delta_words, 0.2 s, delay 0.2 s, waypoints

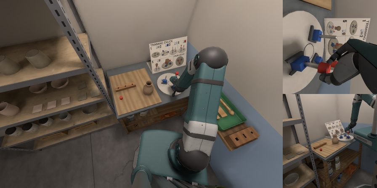R 316 745 587, 59 71 38, -54 0 84, 17, tips 14 24 125, 16 69 126, 6 44 64. Camera 869, 0 85 53, 100 0 0

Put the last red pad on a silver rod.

R left 44 up 17 near 33 tipaway 0 open 17t501489500i500512500m500499510
